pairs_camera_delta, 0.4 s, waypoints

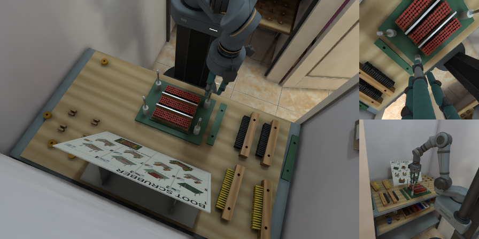R 116 -107 801, -9 43 90, -92 -37 9, 35. Base. Camera 838, 5 -41 -91

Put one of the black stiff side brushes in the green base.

position x=+50 y=+38 z=-18 rotation rx=+0.6 ry=+0.5 rz=-0.2 grip=+39 | base forward=+0 left=+0 turn_left=+0.0
